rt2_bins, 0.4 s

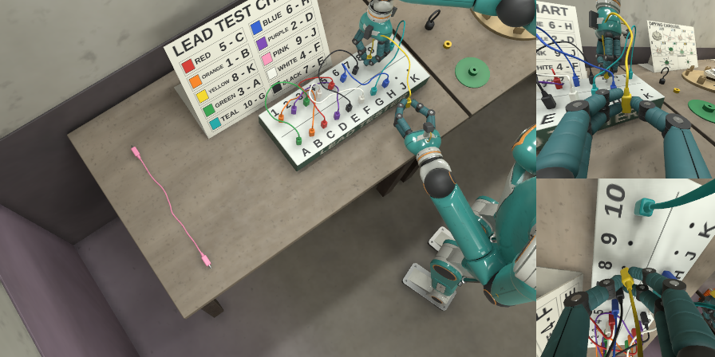R 614 -69 87, -13 20 -97, -99 -3 13, 1, tips 0 -11 144, 12 12 146, -12 3 145. L 444 -12 102, 77 -62 -16, -63 -78 0, 9, tips 0 14 145, 12 -11 147, -12 -11 147. Base. Camera 326 696 1351, 21 -24 -95, -77 -64 0

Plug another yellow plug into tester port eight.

0 129 129 126 128 128 128 255 128 128 128 128 128 128 128 129 128 128 128 128 128 128 128 255 128 128 128 128 128 128 128 128 128 128 128 128
